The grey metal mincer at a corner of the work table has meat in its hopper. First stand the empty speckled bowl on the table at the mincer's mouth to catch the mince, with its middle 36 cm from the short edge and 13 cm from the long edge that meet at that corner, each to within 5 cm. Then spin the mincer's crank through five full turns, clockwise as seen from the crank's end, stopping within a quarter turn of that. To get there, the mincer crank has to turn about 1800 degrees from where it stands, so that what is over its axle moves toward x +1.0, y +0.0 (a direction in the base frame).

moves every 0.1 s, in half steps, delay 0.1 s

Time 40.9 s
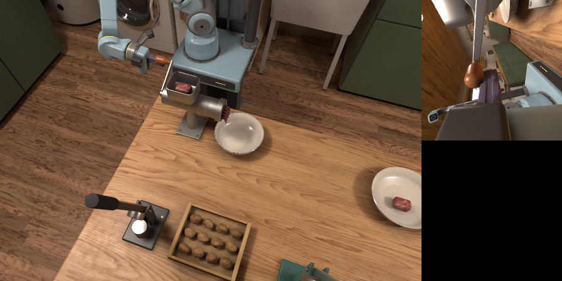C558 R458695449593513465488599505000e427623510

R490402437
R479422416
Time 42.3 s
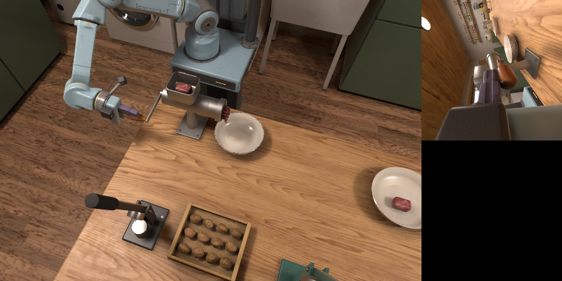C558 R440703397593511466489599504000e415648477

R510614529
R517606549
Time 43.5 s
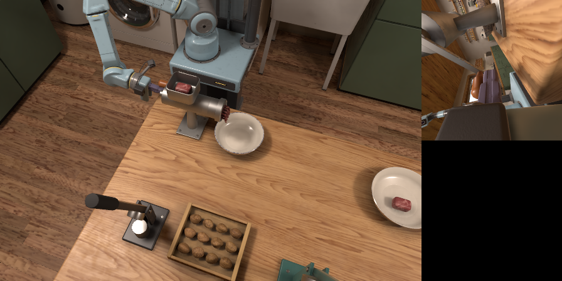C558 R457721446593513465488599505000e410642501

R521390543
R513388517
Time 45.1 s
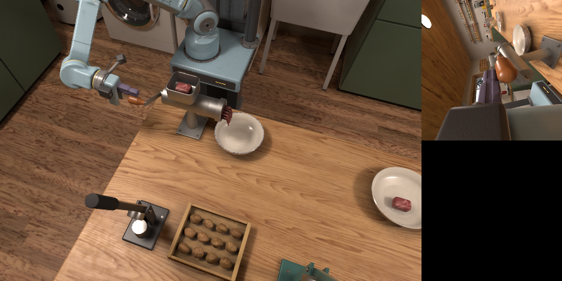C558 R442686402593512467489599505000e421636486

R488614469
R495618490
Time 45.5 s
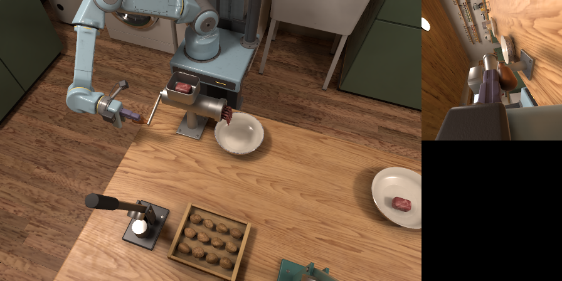C558 R441708398593511466490599504000e413652477

R515606545
R524594564
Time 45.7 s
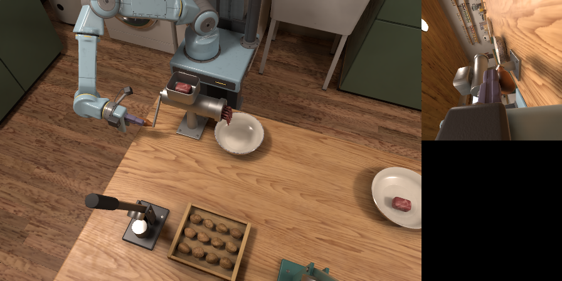C558 R442719401593512465489599504000e410657476

R531574578
R531550578
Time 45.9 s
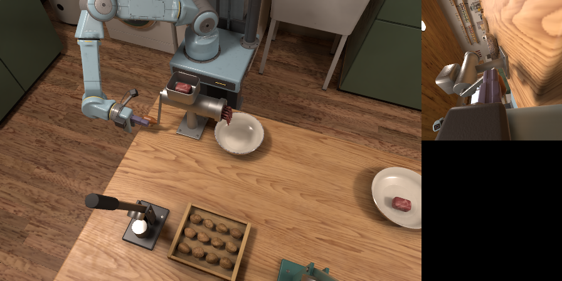C558 R444728408593512465489599504000e407660478

R526534568
R515518543
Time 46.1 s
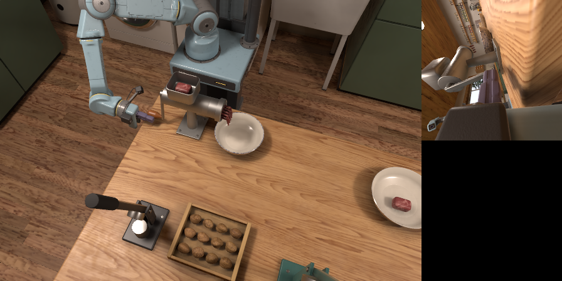C558 R447732415593512465489599504000e405661482

hold
hold
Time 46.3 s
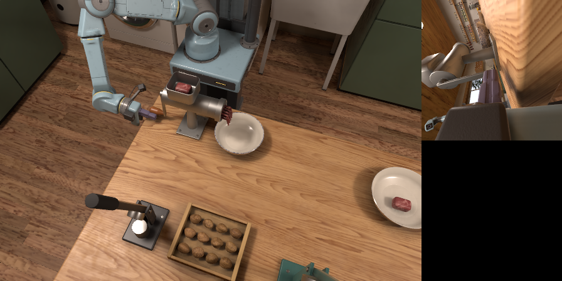C558 R448733418593512465489599504000e404661484

R503504508
R505504512
R514506535
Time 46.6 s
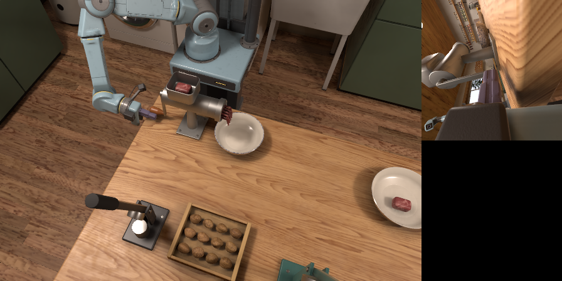C558 R448733418593512465489599505000e404661484

R522504560
R530492586
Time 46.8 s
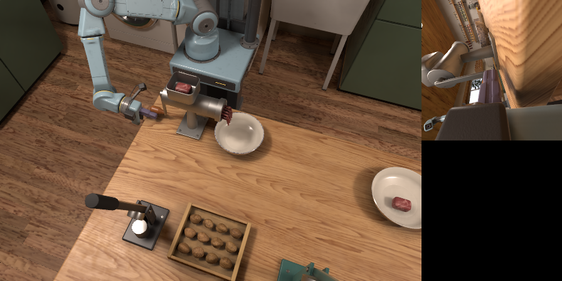C558 R449733421593512465489599505000e404660485

R537476601e508450557
R537454603
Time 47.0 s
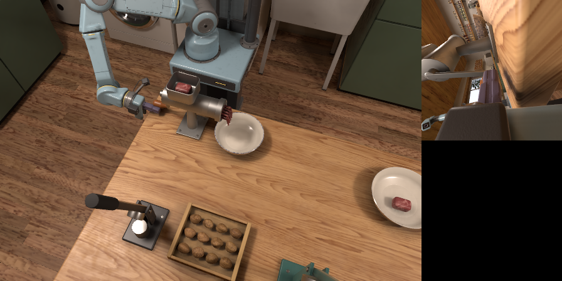C558 R453732431593512465489599505000e405654493

R536438593
R531420580
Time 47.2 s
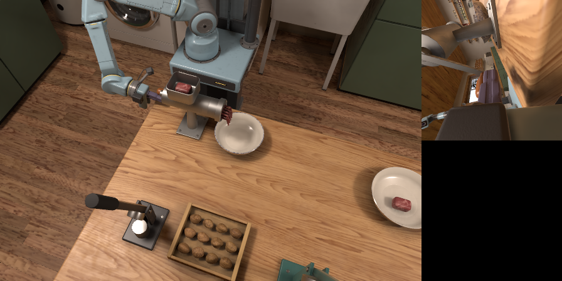C558 R455728438593512465489599505000e406650496

R528402564
R520392537
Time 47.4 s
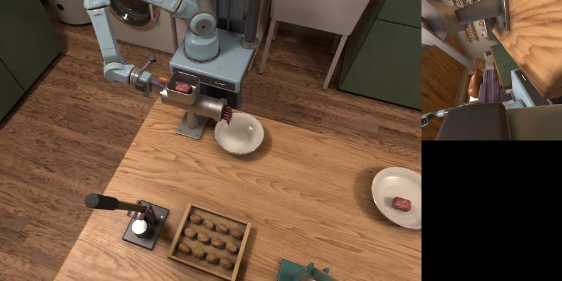C558 R458720446593513465488599505000e410642503

R513386517
R504384494
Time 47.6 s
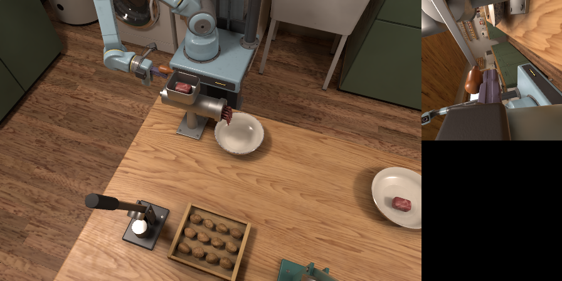C558 R459710450593513465488599505000e418632508

R497390478
R493396457
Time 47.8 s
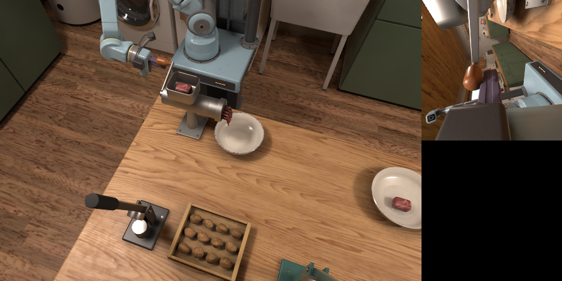C558 R459698450593513465488599505000e426624512

R490402437
R479418416
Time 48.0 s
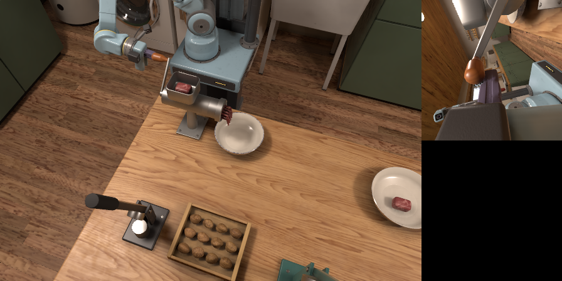C558 R457688446593513466488599505000e432619512

R472440404
R467462394
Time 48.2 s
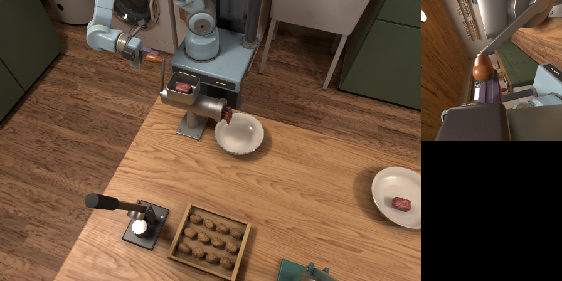C558 R454678436593513466488599505000e434619508

R463482387
R461506387
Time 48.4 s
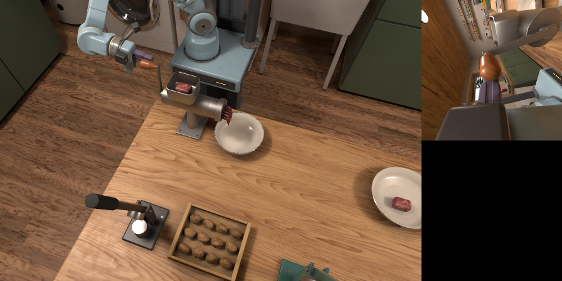C558 R452675428593513466488599505000e432620505

R463526391
R468550402
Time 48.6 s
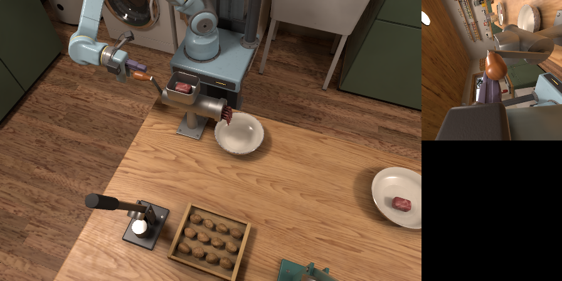C558 R446677415593513466488599505000e425629494

R472570410
R477588426
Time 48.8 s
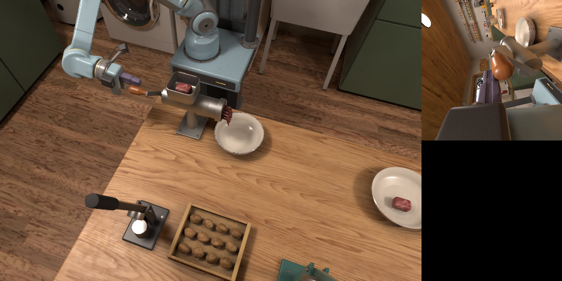C558 R443682406593512467489599505000e420637486

R482606445
R488616469
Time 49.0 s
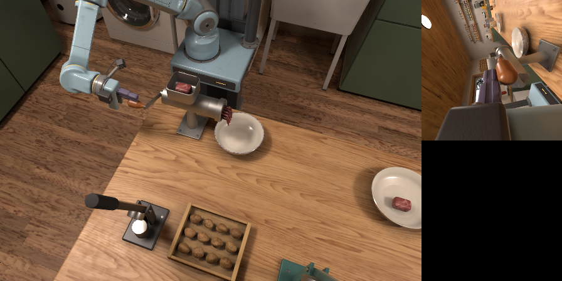C558 R442689400594512467489599504000e418641483

R495618488
R503618510
